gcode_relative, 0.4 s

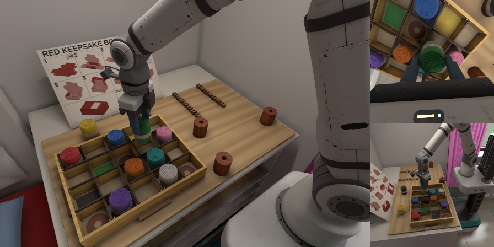R 504 236 171, 0 -1 -100, 61 -79 0, 52. Base. Camera 75 399 593, 58 -44 -68, -57 -82 5

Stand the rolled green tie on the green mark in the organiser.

G91 G1 X3.3 Y90.6 Z-9.8 A0.0 B0.0 C0.0 S42.6
